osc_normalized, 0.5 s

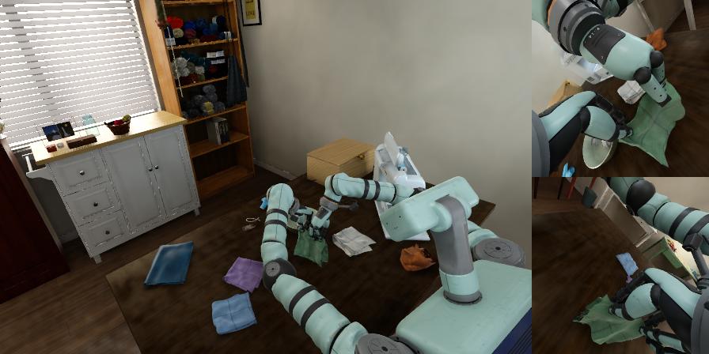R 589 -14 151, 0 -1 -100, -1 100 -1, 0, tips 11 30 105, 17 41 105, 4 45 105. L 665 -8 151, 0 1 -100, -1 100 1, 0, tips 13 -30 105, 18 -42 106, 4 -41 106. Base. Camera -24 540 845, 76 -44 -47, -54 -84 -8

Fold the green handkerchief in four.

[0.005, 0.315, 0.005, 0.021, 0.002, 0.001, 1.00, 0.000, 0.000, 0.000, 0.000, 0.000, 0.000, 0.000, 0.000, 0.000, 0.000, 0.320, 0.011, 0.000, 0.000, 0.000, 0.99, 0.000, 0.000, 0.000, 0.000, 0.000, 0.000, 0.000, 0.000, 0.000, 0.000, 0.000, 0.000]
